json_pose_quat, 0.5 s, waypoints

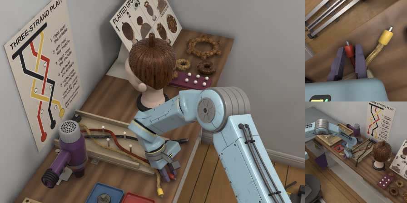R 438 -348 17, -42 15 -90, 34 94 -1, 22. Camera 213 360 1056, 26 -67 -69, -94 -35 -1
{"arm": {"position": [0.438, -0.348, 0.017], "rotation": [0.224, -0.171, -0.959, -0.037], "gripper": 0.022}}

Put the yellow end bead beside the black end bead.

{"arm": {"position": [0.442, -0.342, 0.039], "rotation": [0.176, -0.207, -0.962, -0.033]}}
